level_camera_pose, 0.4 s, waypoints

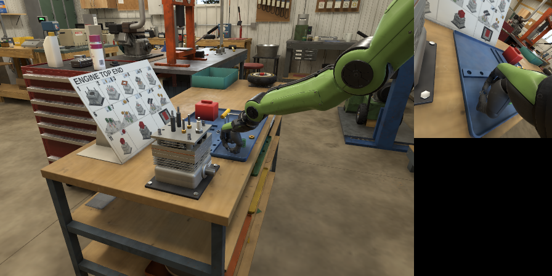R 77 412 791, -3 100 5, -51 -6 86, 4, tips 18 33 106, 18 59 108, 6 45 65, -10 42 57. Base. Camera 1240, 0 42 91, 100 1 0
R519603448497600505449494586004t500500500i500500500m500500500r500500500 B500500500

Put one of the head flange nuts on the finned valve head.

R515581447497600505452494587000t500503498i501496497
